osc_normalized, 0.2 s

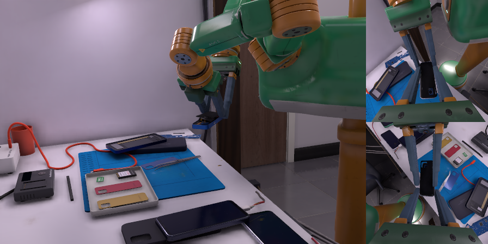R 210 165 877, -4 52 -85, 100 2 -4, 39. L 204 195 891, 12 -72 -69, -99 -3 -14, 33. Camera -177 1004 1106, 48 -84 -26, -88 -48 -5

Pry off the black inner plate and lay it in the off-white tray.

[0.000, 0.000, 0.000, 0.000, 0.000, 0.000, 0.26, -0.002, -0.001, 0.001, -0.001, 0.006, 0.002, 0.25]
